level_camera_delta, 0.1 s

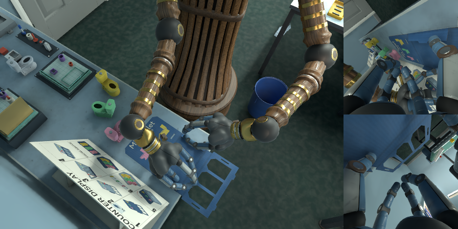R 84 909 225, 67 60 -44, 50 -80 -32, 93, tips 0 -98 182, 15 0 179, 0 15 179, -15 0 179. L 84 891 397, -78 59 21, 57 81 -15, 102, tips 0 107 180, 15 0 179, 0 -15 179, -14 0 179. Camera 1007, 2 88 47, 100 -2 0

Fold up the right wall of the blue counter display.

R503509502499500497512t500488497i500500500m500500500r500500500 L498509497501499502503t500503499i500500500m500500500r500500500
